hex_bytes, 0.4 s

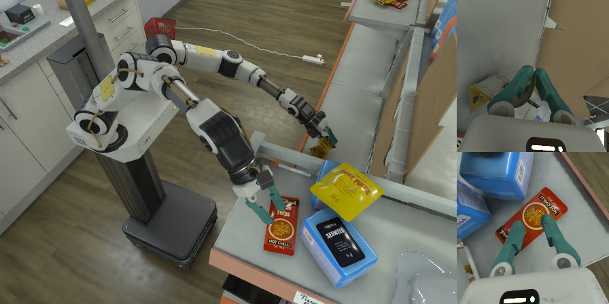R 70 567 309, 52 71 -48, -68 0 -74, 24. L 364 903 780, 69 47 -56, 36 -88 -29, 1. Camera 961, -3 77 64, 100 4 0

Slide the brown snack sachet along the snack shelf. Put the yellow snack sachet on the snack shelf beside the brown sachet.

800800800800800800AB38AE7188F1800800800FFF
